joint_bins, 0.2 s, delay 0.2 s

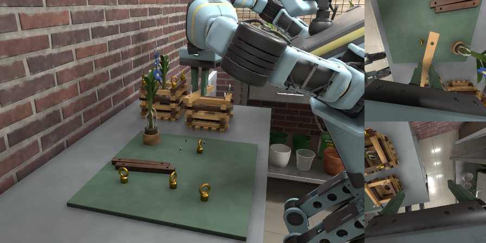R joints 158 41 -103 80 -64 106 -140, 534 -283 287, 0 0 -100, 0 -100 0, 110. L joints 146 48 -93 110 -69 99 -41, 457 224 191, 0 1 -100, 97 -24 0, 17. Torso joints 357. Base. Camera 253 1066 433, 27 -89 -36, -96 -29 0

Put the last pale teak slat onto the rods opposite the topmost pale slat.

128 128 128 128 128 128 128 255 120 98 137 113 125 127 91 0 128 128 128 128
